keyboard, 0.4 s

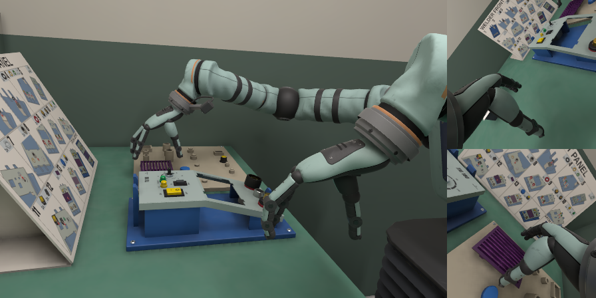R -135 242 718, 0 100 0, -97 0 -24, 81, tips 12 -10 103, 20 89 104, 6 90 106. L 114 190 333, 0 100 0, 100 0 -2, 81, tips 13 10 103, 17 -88 105, 3 -88 105. Base. Camera 294, 2 29 96, 100 -7 0

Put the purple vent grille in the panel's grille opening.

R> f24 s6
